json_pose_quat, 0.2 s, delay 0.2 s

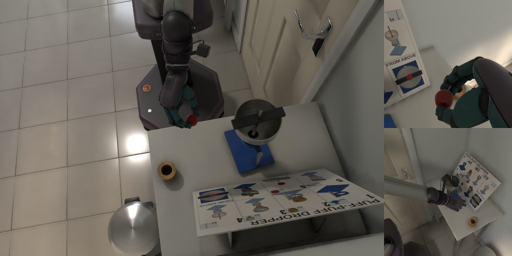R 561 22 1062, 41 35 -84, 64 -77 -1, 22, tips 15 29 124, 23 67 125, 6 65 125, -10 41 56, -22 42 51. Base. Camera 909 5 1790, -40 2 -92, 18 98 -6
{"arm": {"position": [0.561, 0.022, 1.062], "rotation": [0.099, -0.904, -0.323, -0.264], "gripper": 0.022, "thumb": [0.015, 0.029, 0.124], "index": [0.023, 0.067, 0.125], "middle": [0.006, 0.065, 0.125], "ring": [-0.010, 0.041, 0.056], "little": [-0.022, 0.042, 0.051]}, "base": [0.000, 0.000, 0.000]}

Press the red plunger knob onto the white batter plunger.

{"arm": {"position": [0.587, 0.124, 1.151], "rotation": [0.169, -0.811, -0.496, -0.261], "gripper": 0.007, "thumb": [0.018, 0.058, 0.112], "index": [0.021, 0.051, 0.120], "middle": [0.006, 0.051, 0.119], "ring": [-0.010, 0.042, 0.056], "little": [-0.021, 0.041, 0.051]}}
